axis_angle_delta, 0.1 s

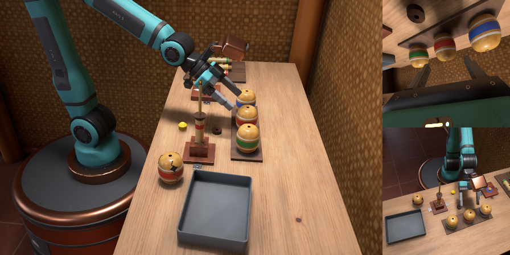R 538 -274 110, 70 -40 -59, 50 87 0, 82. Camera 280 -1140 616, 12 82 -56, 99 -15 0

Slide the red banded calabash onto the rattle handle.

position: 0.7 -0.4 -1.0; gripper: 7.8
